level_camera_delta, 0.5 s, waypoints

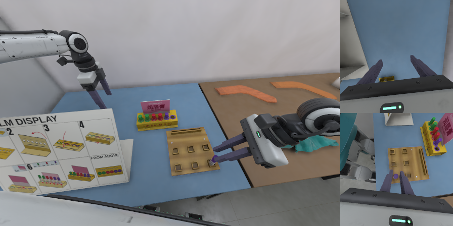R 170 392 158, -49 87 6, 12 0 99, 25. L -322 381 432, -1 100 1, -13 -1 99, 102. Base. Head 8 48. Camera 499, 0 74 67, 100 0 0

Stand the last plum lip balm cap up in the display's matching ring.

R501545500 L500500500 B500500500 E499500
